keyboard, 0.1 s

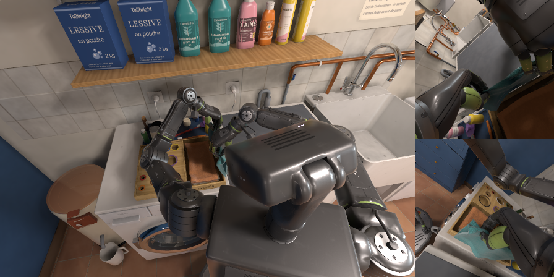R 28 647 532, 0 100 0, -99 0 -17, 2, tips 15 45 121, 20 62 125, 3 61 125, -13 56 122, -28 57 109. L -2 640 688, 0 100 0, -99 0 -16, 0, tips 17 -46 121, 20 -61 126, 4 -58 124, -12 -54 122, -28 -57 110. Base. Camera 788, -3 72 70, 100 5 0

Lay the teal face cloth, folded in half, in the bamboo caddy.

R> a6 f4 x2 L> a6 f4 s1
